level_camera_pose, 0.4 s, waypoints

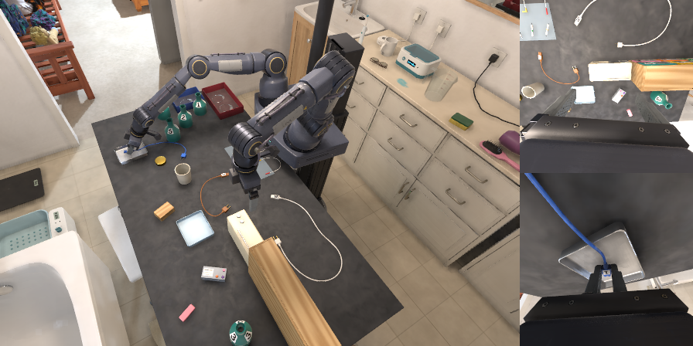R -568 1073 979, -50 87 -6, 12 0 -99, 17. L -14 763 536, 0 100 0, 39 0 -92, 110. Base. Camera 1093, 3 78 62, 100 -4 0
R358768495450587494512500401017 L497691384500600500539500408110 B500500500

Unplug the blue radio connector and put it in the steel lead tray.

R358768495449586493512500401043
